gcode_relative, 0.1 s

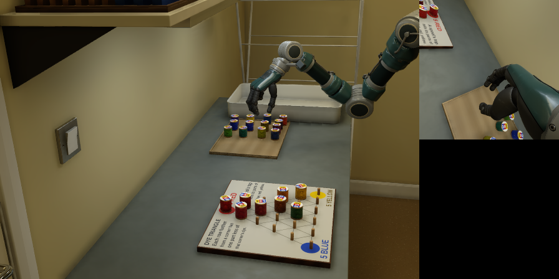R 333 -553 165, 5 -2 -100, 93 -36 5, 35, tips 15 22 124, 24 72 125, 6 72 125, -10 40 66, -22 39 59. Base. Camera 1589 512 708, -64 -68 -37, -72 69 -4

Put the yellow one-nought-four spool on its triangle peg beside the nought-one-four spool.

G91 G1 X-16.4 Y-14.7 Z-10.7 A-0.2 B0.0 C-1.4 S34.8
